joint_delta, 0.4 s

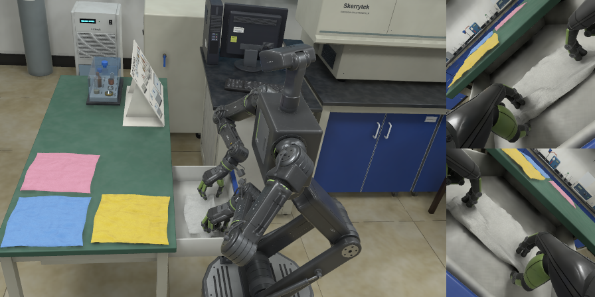R joints 32 45 -95 142 -8 -91 86, 243 -108 702, -1 0 -100, 99 14 -1, 38, tips 15 20 124, 24 73 125, 6 73 125, -10 40 66, -21 39 60. L joints 47 37 -111 139 -4 -97 102, 247 89 699, 1 -2 -100, -100 9 -1, 37, tips 15 -20 124, 24 -73 126, 6 -73 126, -10 -41 66, -21 -39 60. Torso joints 341. Base. Camera 494 1369 1918, -16 -82 -55, -99 13 9

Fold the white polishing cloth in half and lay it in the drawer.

R507498510514515484493504t500498500i500502500m500502500r500500499l500500500 L508502513520516485492504t500501500i500498500m500498500r500500499l501500500
